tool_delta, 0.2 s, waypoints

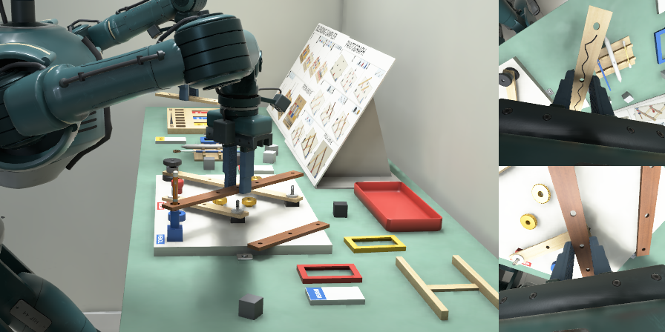R -11 376 1349, 0 100 0, 72 0 -69, 25. L -126 302 1809, 0 100 0, 56 0 83, 25. Base. Camera 442, 1 25 97, 100 -2 0

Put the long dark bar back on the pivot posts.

R500500503500500500494 L500500500500500500494 B500500500
